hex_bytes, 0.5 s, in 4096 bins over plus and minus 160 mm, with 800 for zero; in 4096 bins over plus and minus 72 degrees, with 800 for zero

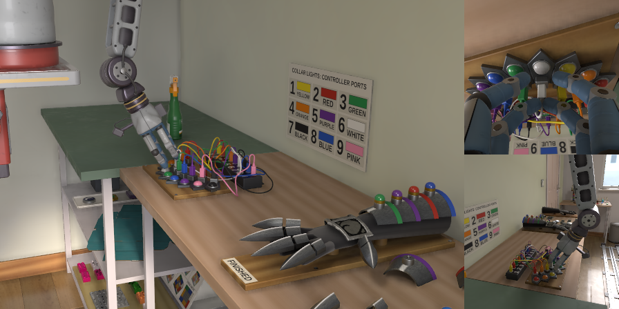R -155 396 1410, 48 87 8, -15 -1 99, 26, tips 18 -21 147, 18 21 147, -18 8 144, -18 -8 144. Base. Camera 451, 0 26 96, 100 -1 0

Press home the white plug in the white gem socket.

8457EF882800800800CA1800800800800800800800800800800800800800800800
